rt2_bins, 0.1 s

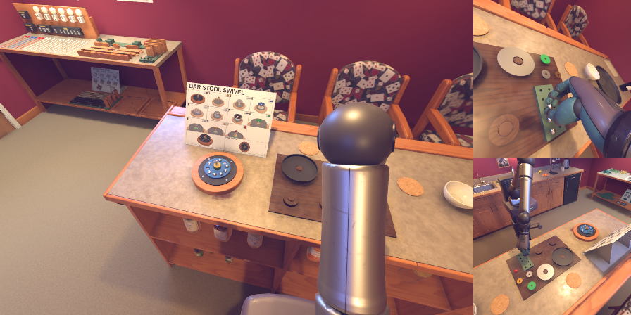R 556 -162 87, 0 0 -100, 74 -67 0, 8, tips 16 35 124, 23 57 125, 6 59 126, -10 40 59, -21 39 53. Base. Camera 21 171 773, 67 15 -73, 22 -98 0

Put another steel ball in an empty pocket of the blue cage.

0 130 145 130 128 129 134 255 128 128 128 128 128 128 128 128 128 128 128 128 128 129 127 128 128 128
